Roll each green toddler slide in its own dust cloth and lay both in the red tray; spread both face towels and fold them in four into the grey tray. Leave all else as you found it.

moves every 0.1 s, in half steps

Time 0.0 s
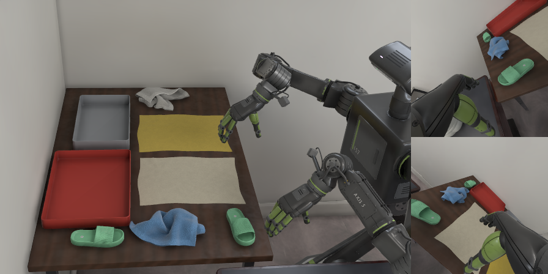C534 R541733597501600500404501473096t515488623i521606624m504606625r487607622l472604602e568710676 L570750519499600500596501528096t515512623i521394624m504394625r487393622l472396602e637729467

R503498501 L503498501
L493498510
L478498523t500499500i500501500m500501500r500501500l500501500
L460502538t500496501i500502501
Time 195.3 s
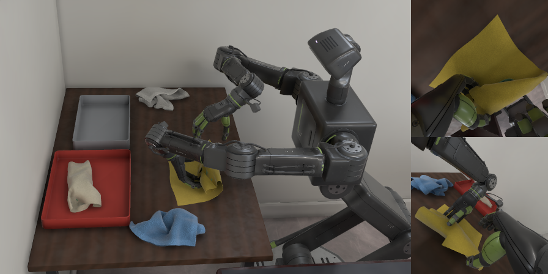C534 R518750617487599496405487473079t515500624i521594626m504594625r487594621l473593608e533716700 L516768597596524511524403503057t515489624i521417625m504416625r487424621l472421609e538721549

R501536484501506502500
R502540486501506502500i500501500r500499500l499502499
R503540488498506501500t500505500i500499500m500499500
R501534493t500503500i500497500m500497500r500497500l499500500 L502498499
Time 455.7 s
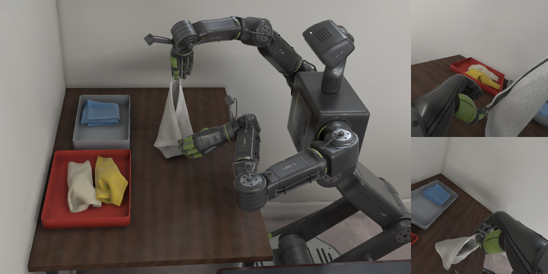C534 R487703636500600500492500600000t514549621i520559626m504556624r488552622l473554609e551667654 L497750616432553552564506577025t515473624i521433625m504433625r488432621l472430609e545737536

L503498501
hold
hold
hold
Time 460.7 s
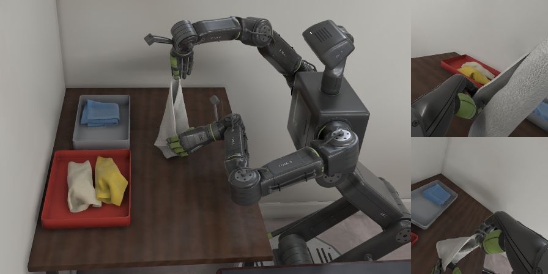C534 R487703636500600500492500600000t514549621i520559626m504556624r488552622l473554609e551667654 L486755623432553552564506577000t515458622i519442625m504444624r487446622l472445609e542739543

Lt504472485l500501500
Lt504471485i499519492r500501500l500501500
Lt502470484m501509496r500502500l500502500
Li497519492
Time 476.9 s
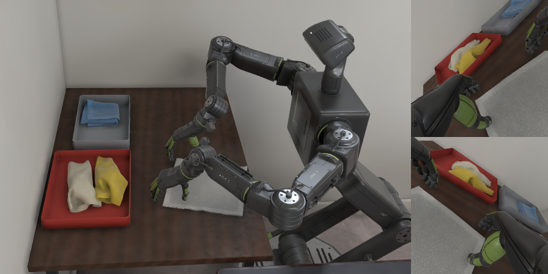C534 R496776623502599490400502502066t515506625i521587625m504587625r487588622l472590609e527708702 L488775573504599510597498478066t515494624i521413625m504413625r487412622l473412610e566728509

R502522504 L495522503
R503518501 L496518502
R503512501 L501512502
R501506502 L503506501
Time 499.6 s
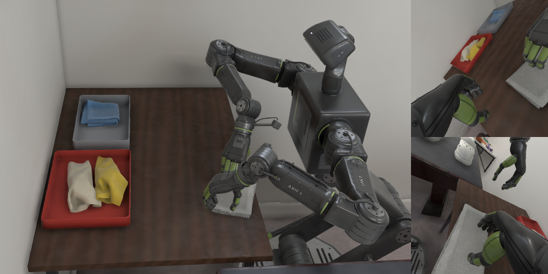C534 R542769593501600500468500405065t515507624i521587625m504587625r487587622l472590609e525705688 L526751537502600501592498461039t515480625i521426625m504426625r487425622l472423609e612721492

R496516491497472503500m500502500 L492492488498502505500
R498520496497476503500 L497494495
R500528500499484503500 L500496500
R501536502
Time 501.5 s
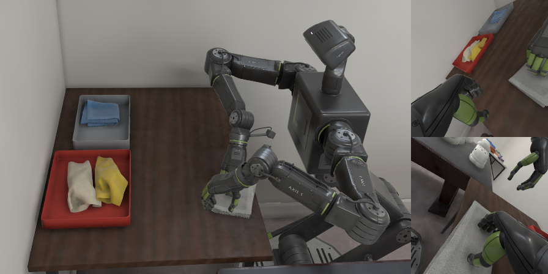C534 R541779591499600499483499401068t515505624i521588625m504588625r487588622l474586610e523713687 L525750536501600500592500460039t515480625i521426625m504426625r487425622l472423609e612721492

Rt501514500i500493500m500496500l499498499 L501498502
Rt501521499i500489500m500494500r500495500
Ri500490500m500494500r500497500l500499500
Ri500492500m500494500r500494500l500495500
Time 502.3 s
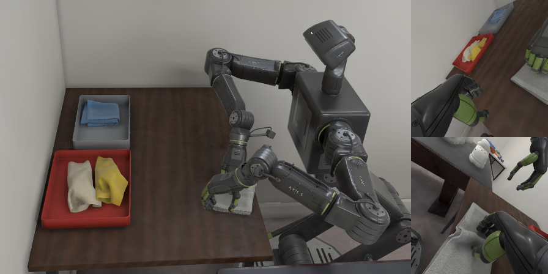C534 R541779591499600498483498401038t515524623i521576625m504577625r487573622l473575609e523713688 L525750536501600500592500460039t515480625i521426625m504426625r487425622l472423609e612721492

R502504504t500490501i500505500m500504500r500508500l500508500
Rt500488501i500506500r500508500l500508500
Rt500489501i501506500m500504501l500505500
Rt500490500i501505500m500503501
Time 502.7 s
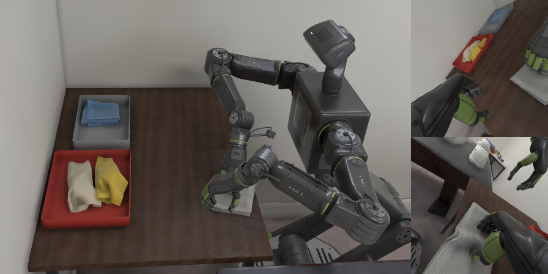C534 R541779591499600498483498401051t515515624i521581625m504581625r487582622l472584609e523713687 L525750536501600500592500460039t515480625i521426625m504426625r487425622l472423609e612721492

Rt500492500
Rt500493500m501502500
Rt500499500i500501500m500501500r500495500l500496500
Rt500508500i500497500m500498500r500494500l500494500
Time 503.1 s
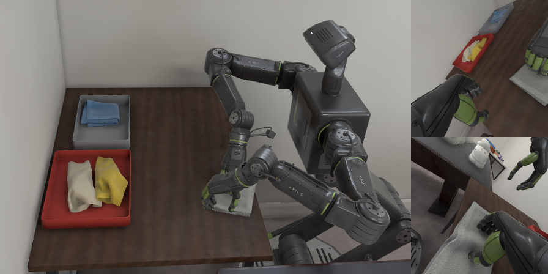C534 R541779591499600499483498401057t515511624i521582625m504582625r487581622l472583609e523713687 L525750536501600500592500460039t515480625i521426625m504426625r487425622l472423609e612721492

Rt501516499i500493500m500496500
Rt501523497i499489499m500494499
Rt502527494i499486498m500492499r500498500l500498500
Rt501516496m500493499r500496500l500495500
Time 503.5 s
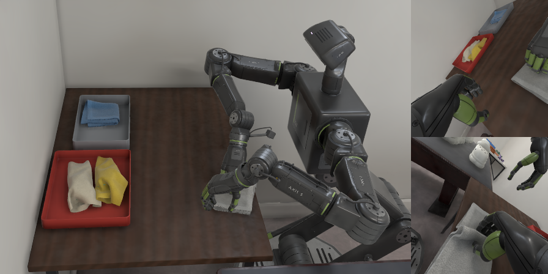C534 R541779591499600499483498401023t516536621i520571624m504575624r487575622l472578609e523713687 L525750536501600500592500460039t515480625i521426625m504426625r487425622l472423609e612721492

Rt500503500i500494500m500494500r500494500l500493500
Rt500495502i500498500r500494500l500493500
Rt499494503i500500501l500497500
Rt499490503i501503501m500501501r500502500l500502500
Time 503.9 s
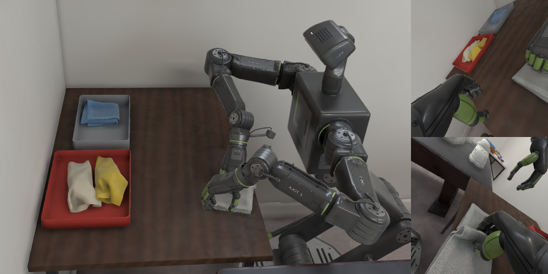C534 R541779591499600498483498401022t516533622i520568625m504571624r487569622l472571609e523713688 L525750536501600500592500460039t515480625i521426625m504426625r487425622l472423609e612721492

Rt499486503i501506501m500504501r500506500l500507500
Rt499485502i501507501m500505501r500507500l500507500
Rt500486501i500507501
Rt500488500i500506500m500504500
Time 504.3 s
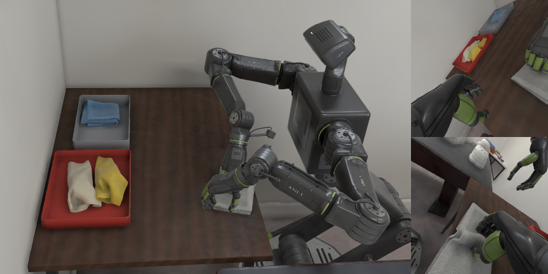C534 R541779591499600498483498401040t515520624i521574625m504575625r487576622l472578609e523713688 L525750536500600500592500460039t515480625i521426625m504426625r487425622l472423609e612721492

Rt500491500i500505500m500503500
Rt500493500i500504500
Rt501504500i500499500m500500501r500495500l500495500
Rt501514499i500493500m500497500
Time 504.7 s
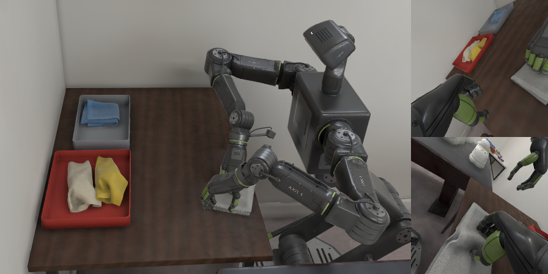C534 R541779591499600499483498401045t515517624i521576625m504577625r487574622l472575609e523713687 L525750536501600500592500460039t515480625i521426625m504426625r487425622l472423609e612721492

Rt502524496i500488498m500494499
Rt502528493i500486497m500493498
Rt501517495i500490498m500494499r500496500l501497500
Rt500503500i500495500m500496500r500495500l501495500
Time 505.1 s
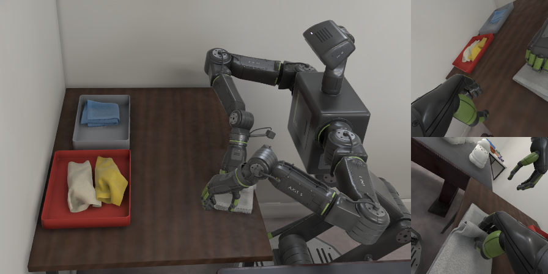C534 R541780591499600498483498401012t517541619i521565624m504570624r487569622l472572609e523713687 L525750536501600500592500460039t515480625i521426625m504426625r487425622l472423609e612721492

Rt499495503i500498501m500498501r500495500l500495500
Rt499494503m500498501r500496500l500496500
Rt499494502i500499500r500496500l500496500
hold
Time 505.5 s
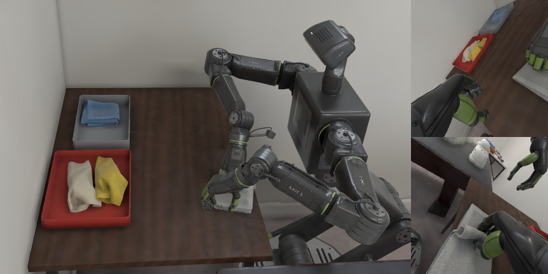C534 R541779591499600498483498401016t516535622i521565625m504568625r487564622l472566609e523713688 L525750536501600500592500460039t515480625i521426625m504426625r487425622l472423609e612721492

Rt499495501i500500501r500497500l500498500
hold
Rt500498501m500499500l500499500
Rt500501500i500499499m500498500
Rt500504500i500497499m500497500
Rt501510497i500494498m500496499l500499500
Rt502517494i500490497m500494499
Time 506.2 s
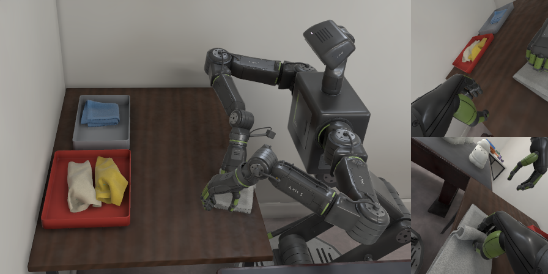C534 R541779591499600498483498401014t516536623i521563624m504566624r487562622l472564609e523713688 L525750536501600500592500460039t515480625i521426625m504426625r487425622l472423609e612721492

Rt503524490i499486496m500492498r500499500l500499500
Rt503523490i499486496l500499500
Rt502523489i499485494m500492497r500498500l500498500
Rt503524488i500484494m500491497r500497500l500498500
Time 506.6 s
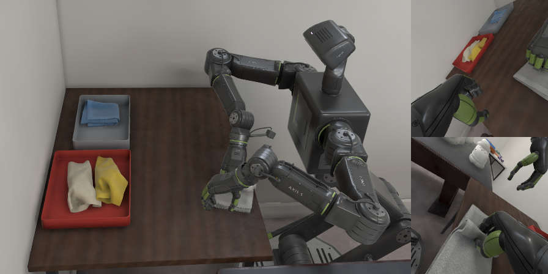C534 R541779591499600498483498401007t516541621i520561624m504563624r487560622l472562609e523713688 L525750536501600500592500460039t515480625i521426625m504426625r487425622l472423609e612721492

Ri500483494l500498500
Rt503524488l500498500
Rm501491497r500498500
R502502504t503525488
Ri499482494
Rr500498499l500499500
Rt502526487i499481493m500490497
Rl500498500
Rr500498500
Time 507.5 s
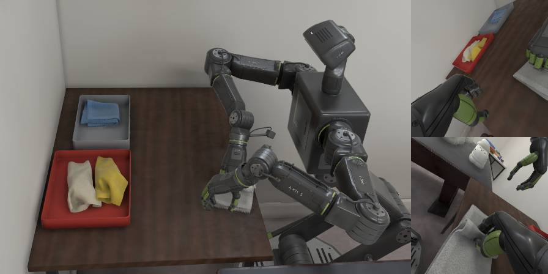C534 R541779591499600498483498401006t517541622i521561625m504562625r487557622l472558609e523713688 L525750536501600500592500460039t515480625i521426625m504426625r487425622l472423609e612721492

Rm501490496
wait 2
R502498504t503527486
R502490504
R500480504500502500500
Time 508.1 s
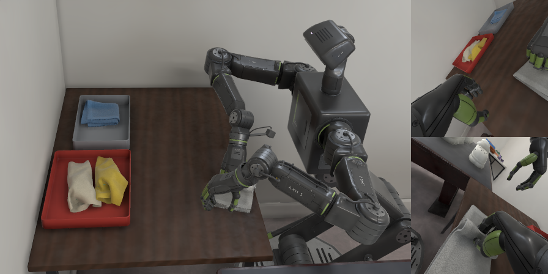C534 R541778591499600499483499401006t517541622i521561625m504562625r487557622l472557609e524712688 L525750536501600500592500460039t515480625i521426625m504426625r487425622l472423609e612721492

R497470503
R496464502
R494462501i498481492
R492458502500504500500
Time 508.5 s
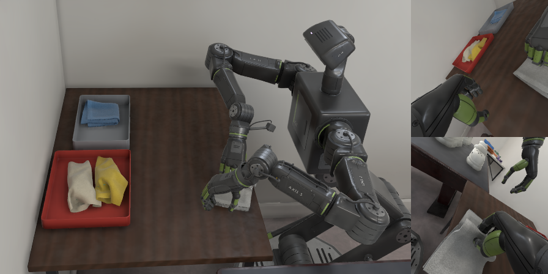C534 R540772591499600498482498402006t517541622i521561625m504562625r487557622l472557609e524708689 L525750536501600500592500460039t515480625i521426625m504426625r487425622l472423609e612721492

R489456505500506500500
R485454505500506500500
R481454507500506500500
R478452506500506500500e509468511
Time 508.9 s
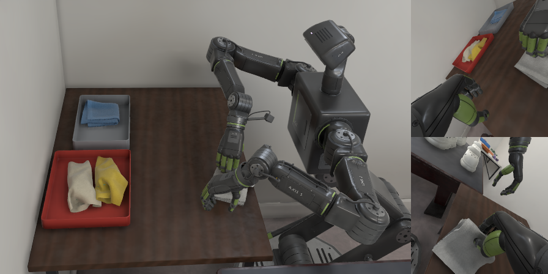C534 R537762592499600498478498402006t516541622i519561625m504561625r487557622l472557609e526703691 L525750536501600500592500460039t515480625i521426625m504426625r487425622l472423609e612721492

R478454506500508500500
R479454507500512500500
R476456509498514501500 L501498502501500502500
R475460512498516501500
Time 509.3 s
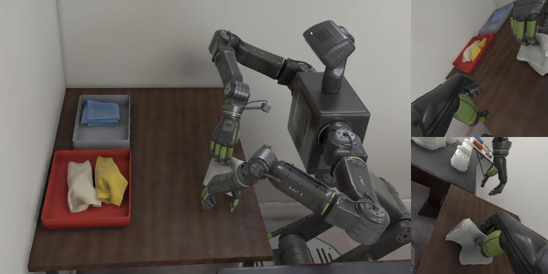C534 R531753593499600498470498405006t515541622i519561625m504562625r487557622l472557609e528697693 L525750536500600500592500460039t515480625i521426625m504426625r487425622l472423609e612721492

R475460512498516501500
R480466509498512501500
R485476507498508501500
R494488505500506500500
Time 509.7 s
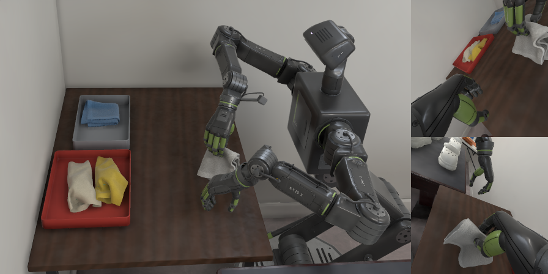C534 R526746595499600497461496408006t515541622i519561625m504562625r487557622l472557609e529694696 L525750536500600501592500460039t515480625i521426625m504426625r487425622l472423609e612721492

hold
R501498502
hold
hold
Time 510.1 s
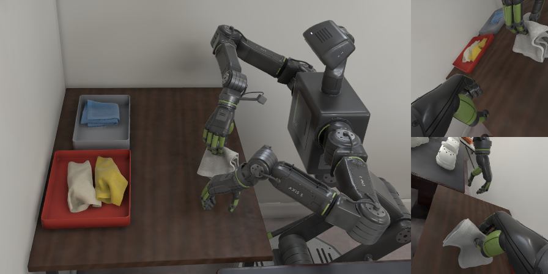C534 R526745595499600497460497408006t515541622i519561625m504562625r487557622l472557609e530694695 L525751536500600501592500460039t515480625i521426625m504426625r487425622l472423609e612721492

hold
hold
hold
hold
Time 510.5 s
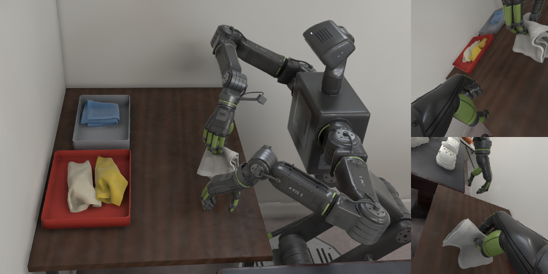C534 R526745595499600497460497408006t515541622i519561625m504562625r487557622l472557609e529694695 L525750536500600501592500460039t515480625i521426625m504426625r487425622l472423609e612721492

hold
hold
hold
hold
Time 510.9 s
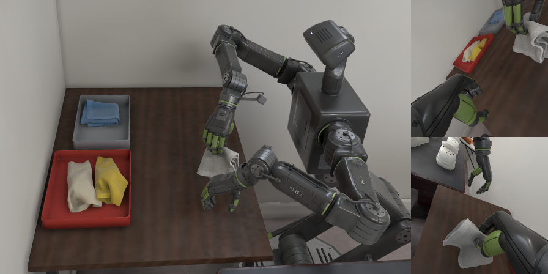C534 R526745595499600497460497408006t515541622i519561625m504562625r487557622l472557609e529694695 L525750536500600501592500460039t515480625i521426625m504426625r487425622l472423609e612721492

hold
hold
hold
hold
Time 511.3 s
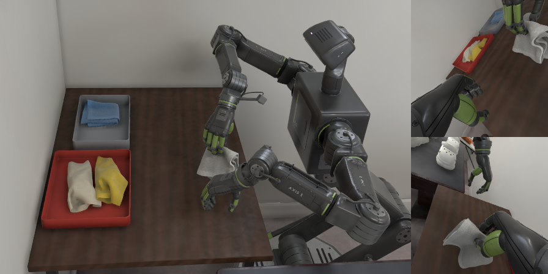C534 R526745595499600497460497408006t515541622i519561625m504562625r487557622l472557609e529694695 L525750536500600501592500460039t515480625i521426625m504426625r487425622l472423609e612721492

hold
R492496512498504501500
R480492524496508502500
R467488539497512503500
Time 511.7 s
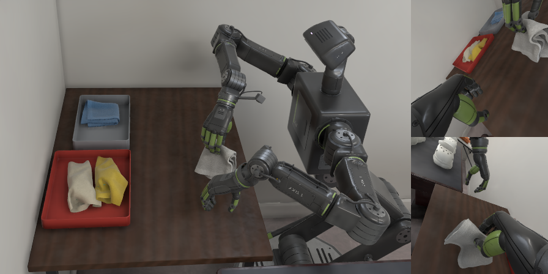C534 R524745597498600496457495410006t515541622i519561625m504562625r487557622l472557609e530694698 L525751536500600501592500460039t515480625i521426625m504426625r487425622l472423609e612721492

R460486547497514503500
R457484550497516503500
R456484549497518503500
R455486547495518504500e516498539
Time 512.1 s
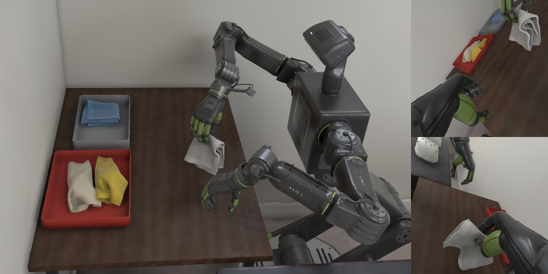C534 R514742607495600494447493415006t515541622i519561625m504562625r487557622l472557609e533695708 L525750536500600501592500460039t515480625i521426625m504426625r487425622l472423609e612721492

R453486546495516504500e517498536
R453486546497516503500
R453488546497518503500t505527487
R452488544495518504500
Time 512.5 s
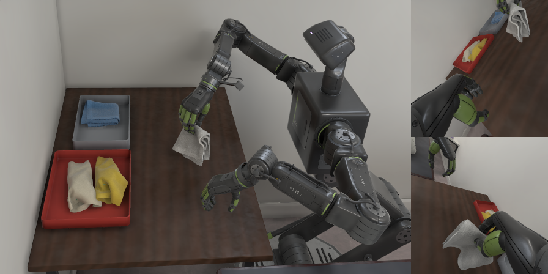C534 R503740617491599492437489423006t514541622i519561625m504562625r487557622l472557609e536695715 L525751536500600501592500460039t515480625i521426625m504426625r487425622l472423609e612721492

R449488543495518504500
R449490543497516503500i501480493m500489496r501498499
R450492540497516503500t505527486
R452492540495518504500i501480492l500499500
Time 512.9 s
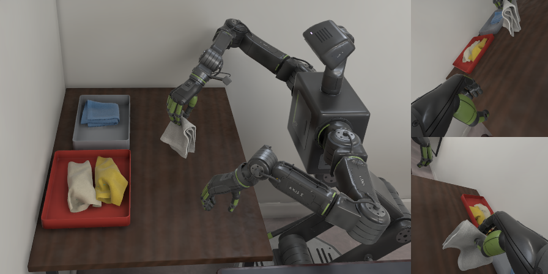C534 R492738626488599491428485432006t514541622i520561626m504562626r487557622l472557609e538697720 L525750536500600501592500460039t515480625i521426625m504426625r487425622l472423609e612721492

R449492539495518504500t505528486i500480492m501488495r500497499
R448492539495516504500
R449494539496516502500
R449496537497518503500
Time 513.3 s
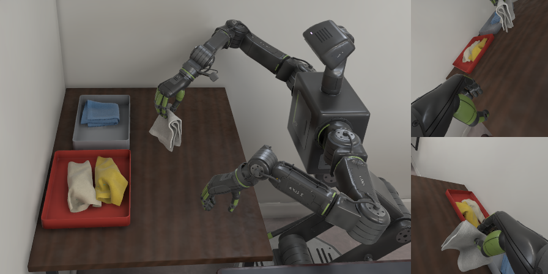C534 R480737634485598490420482442006t514541622i521560626m504562626r487556622l472556609e539699723 L525750536500600501592500460039t515480625i521426625m504426625r487425622l472423609e612721492

R448496535496518506500e502500504
R448496535496516506500
R448496535495516509500
R446500536495516509500i499480492
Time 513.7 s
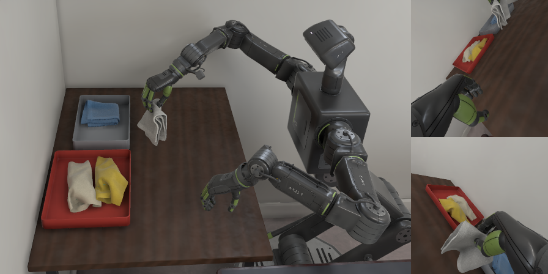C534 R469737640480597490415477452005t514541622i521560626m504562626r487556622l472556609e539700723 L525750536500600501592500460039t515480625i521426625m504426625r487425622l472423609e612721492

R446500536497516508500
R445498534498516510500l501499500
R444498532496516511500 L503496501
R444498530496516511500
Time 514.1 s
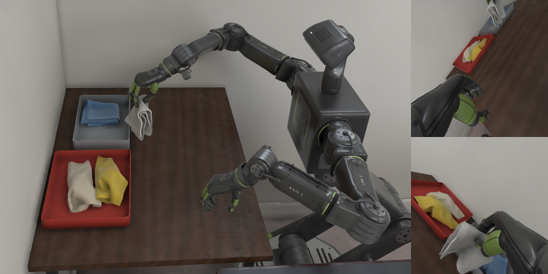C534 R455737649471595490411470465005t514541622i523560626m504562626r487556622l473556609e538702723 L525750536500600501592500460039t515480625i521426625m504426625r487425622l472423609e613721492

R441498529496516511500
R442498527495516509500
R442498522495516509500
R441498520498516510500
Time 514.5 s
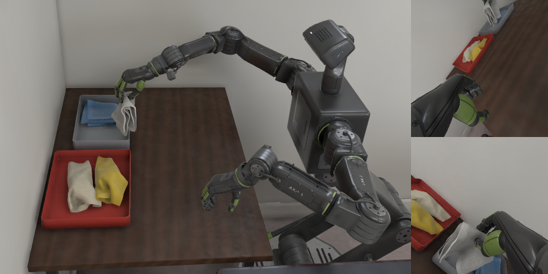C534 R441737654464593491410463476005t514541622i523560626m504562626r487556622l473555609e535705719 L525750536500600501592500460039t515480625i521426625m504426625r487425622l472423609e613721492

R442500518498516510500
R442502513498512510500
R441506511497510508500
R439512510497508508500
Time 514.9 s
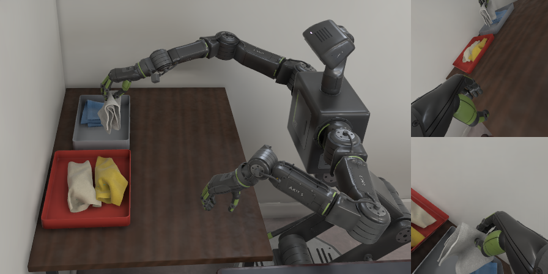C534 R429738657459591494411458484005t513541622i523560626m504563626r487557622l473555609e530707711 L525750536500600501592500460039t515480625i521426625m504426625r487425622l472423609e613721492

R442516507500508509500
R452514506499506507500t506528486
R467510504498504505500
R484502503
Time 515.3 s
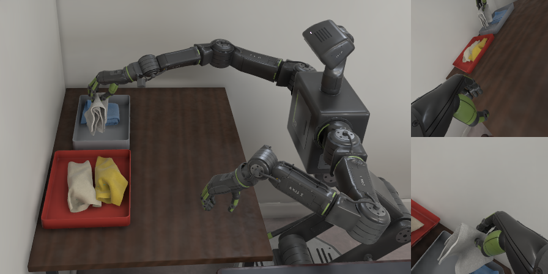C534 R416742658454589495412454490005t513542622i523560626m504563626r487557622l473555609e527711703 L525750536500600501592500460039t515480625i521426625m504426625r487425622l472423609e613721492

Ri497480492
R502498504501500502500
R502498504r501497499
hold
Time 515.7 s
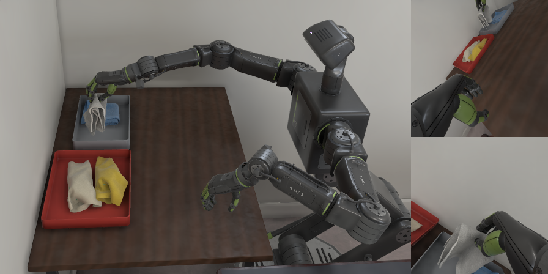C534 R416742658453588495412453490005t513542622i523560626m504563626r487557622l473555609e526712702 L525750536500600501592500460039t515480625i521426625m504426625r487425622l472423609e613721492

hold
hold
hold
R504496500
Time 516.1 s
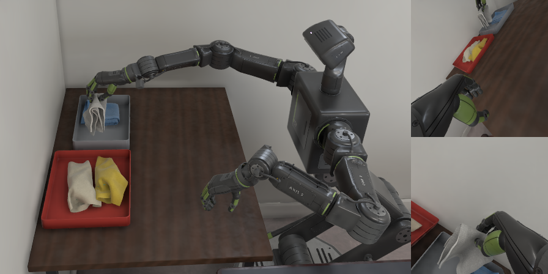C534 R416742658453588495412453490005t513542622i523560626m504563626r487557622l473555609e526712702 L525750536500600501592500460039t515480625i521426625m504426625r487425622l472423609e613721492

hold
hold
R502498504
hold
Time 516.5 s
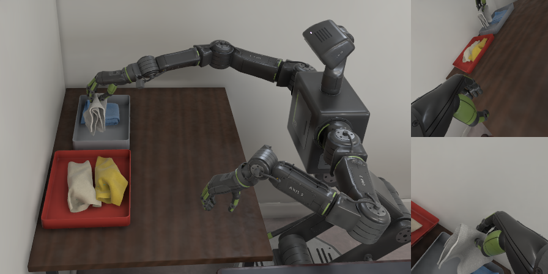C534 R416742658453588495412453490005t513542622i523560626m504563626r487557622l473555609e526711702 L525750536500600501592500460039t515480625i521426625m504426625r487425622l472423609e613721492

hold
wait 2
R496504500499500503500
R488510499498500505500
R480518496499500507500
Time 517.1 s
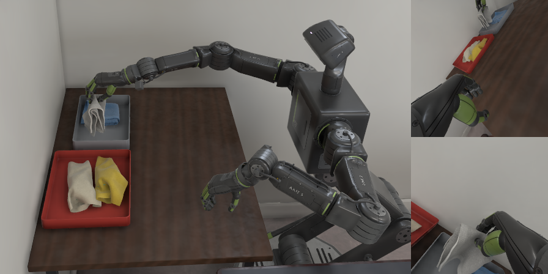C534 R414743658452587495413451490005t513542622i523560626m504563626r487557622l473555609e526713701 L525750536500600501592500460039t515480625i521426625m504426625r487425622l472423609e613721492

R476522496500500509500
R476524496499500512500
R477520497497500512500i497479491
R478520499499500512500m500486494
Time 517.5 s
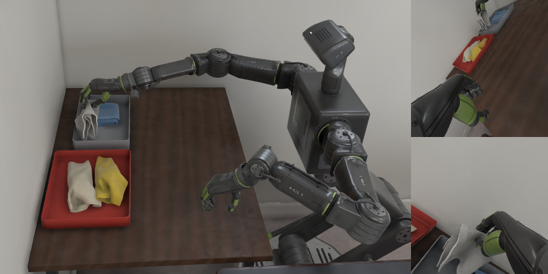C534 R409748657446584494416446490005t513542622i523560626m504563626r487557622l473555609e524718696 L525750536500600501592500460039t515480625i521426625m504426625r487425622l472423609e613721492

R478518499499500512500r500496499
R478516499499502512500
R480514500499502512500
R487512501498500510500
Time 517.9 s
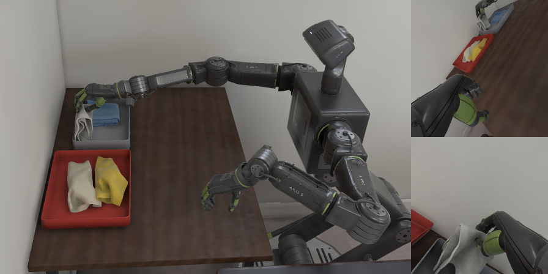C534 R403752656439579494422438491005t514542622i525560626m504563627r487555622l473555609e523723688 L525750536500600501592500460039t515480625i521426625m504426625r487425622l472423609e613721492

R496512502499500507500
R503510503498500505500
R511510504
R516506506500500500500
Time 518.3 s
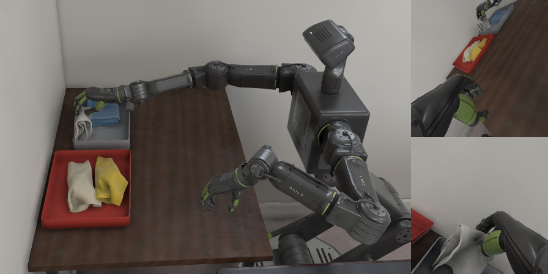C534 R403755656436577493424436491005t514542622i525560626m504563627r487555622l473555609e523726690 L525750536500600501592500460039t515480625i521426625m504426625r487425622l472423609e613721492

R519504502501500497500l500499500
R521502503500500496500
R527500505499500494500
R532500507501500493500
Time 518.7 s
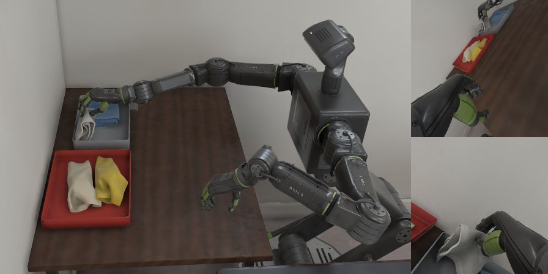C534 R408756657439579493422438491005t514542622i525560626m504563627r487555622l473555609e524726696 L525750536500600501592500460039t515480625i521426625m504426625r487425622l472423609e613721492

R534500506501500493500
R530502504501500493500
R527504505500500491500
R524506504501498488500
